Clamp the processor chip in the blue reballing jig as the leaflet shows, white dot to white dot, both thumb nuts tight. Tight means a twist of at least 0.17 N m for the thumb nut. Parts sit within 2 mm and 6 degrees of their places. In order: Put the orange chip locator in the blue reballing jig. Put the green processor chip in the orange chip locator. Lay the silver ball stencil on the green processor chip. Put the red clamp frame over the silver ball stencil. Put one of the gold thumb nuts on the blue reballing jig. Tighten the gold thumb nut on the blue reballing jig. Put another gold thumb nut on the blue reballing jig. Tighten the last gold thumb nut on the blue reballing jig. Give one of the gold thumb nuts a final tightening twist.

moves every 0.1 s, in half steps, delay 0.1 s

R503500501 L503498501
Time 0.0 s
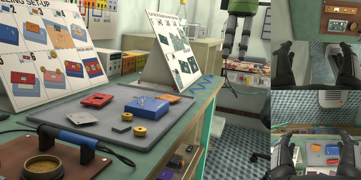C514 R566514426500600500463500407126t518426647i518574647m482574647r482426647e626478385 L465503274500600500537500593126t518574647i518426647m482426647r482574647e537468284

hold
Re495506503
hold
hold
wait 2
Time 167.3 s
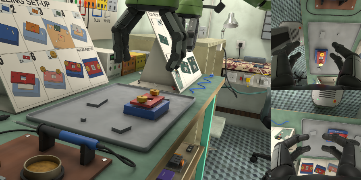C514 R535517439499600500472500404030t518477630i518523630m482523631r482477631e607480423 L508517380500600500409500541087t518552647i518449647m482448647r482551646e566483339

hold
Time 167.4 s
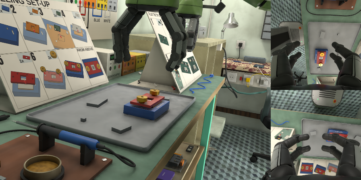C514 R535517439499600500472500404030t518477630i518523630m482523631r482477631e607480423 L508517380500600500409500541087t518552647i518449647m482448647r482551646e566483339

done
